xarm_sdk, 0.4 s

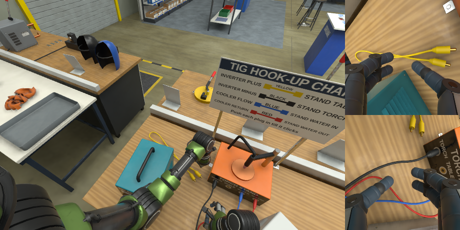R 293 -132 160, 51 10 -85, 75 -54 39, 28, tips 0 -23 145, 12 22 147, -12 22 147. L 551 -41 163, 42 24 -87, -69 -54 -48, 29, tips 0 24 146, 12 -23 147, -12 -23 147. Base. Camera 110 12 978, 66 11 -74, 17 -99 0
right.set_servo_cartesian([292.8, -131.7, 159.6, 155.6, -20.5, 63.6])
right.set_gripper_position(190)
right.move_thumb(0.0, -23.1, 145.4)
right.move_index(11.5, 22.2, 146.5)
right.move_middle(-11.5, 22.2, 146.7)
left.set_servo_cartesian([551.5, -40.9, 162.8, -151.1, -3.6, -53.9])
left.set_gripper_position(195)
left.move_thumb(0.0, 23.5, 145.8)
left.move_index(11.5, -22.5, 147.1)
left.move_middle(-11.5, -22.5, 146.8)
base.move(0.0, 0.0, 0.0)

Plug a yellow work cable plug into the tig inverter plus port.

right.set_servo_cartesian([333.1, -144.7, 161.0, 159.1, -18.8, 55.7])
right.set_gripper_position(193)
right.move_thumb(0.0, -23.4, 145.4)
right.move_index(11.5, 22.1, 146.9)
right.move_middle(-11.5, 22.7, 147.1)
left.set_servo_cartesian([542.9, -49.7, 139.9, -160.1, -2.3, -23.4])
left.move_thumb(0.0, 23.6, 145.8)
left.move_index(11.5, -22.9, 147.2)
left.move_middle(-11.5, -22.1, 146.8)
base.move(0.0, -0.2, 0.0)
